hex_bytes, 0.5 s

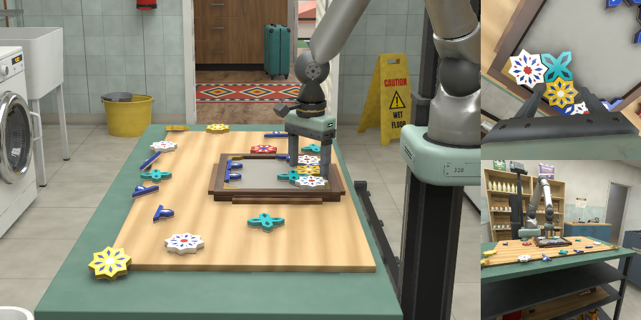R 152 479 1428, 0 100 1, -68 -1 73, 80. Camera 529, 0 31 95, 100 1 0

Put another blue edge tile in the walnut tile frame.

7BB86578D8007FF858448
